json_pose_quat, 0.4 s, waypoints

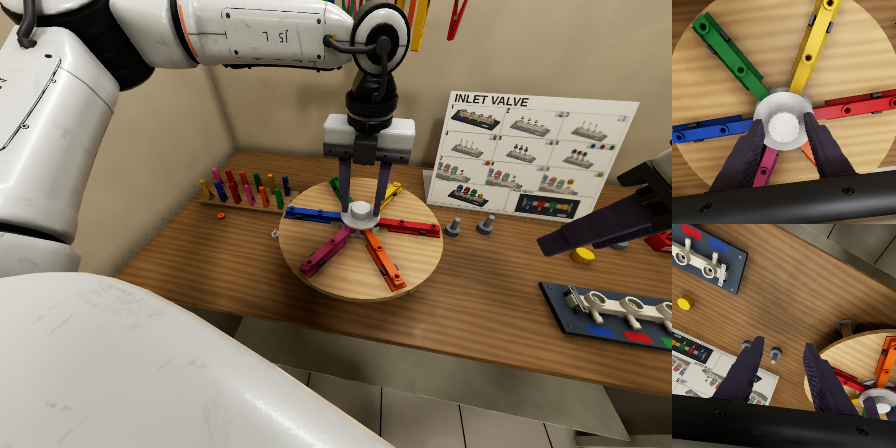R 433 -138 234, 36 10 -93, -55 83 -12, 50. L 459 151 149, 3 0 -100, 28 -96 0, 50. Base. Head 28 46. Camera 141 38 444, 61 33 -72, 47 -88 0
{"right": {"position": [0.433, -0.138, 0.234], "rotation": [0.190, -0.295, 0.936, -0.007], "gripper": 0.050}, "left": {"position": [0.459, 0.151, 0.149], "rotation": [0.000, -0.990, -0.144, -0.015], "gripper": 0.050}, "base": [0.000, 0.000, 0.000], "head": [0.489, 0.801]}

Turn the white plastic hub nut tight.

{"left": {"position": [0.459, 0.150, 0.146], "rotation": [0.000, -0.861, -0.509, 0.000]}}
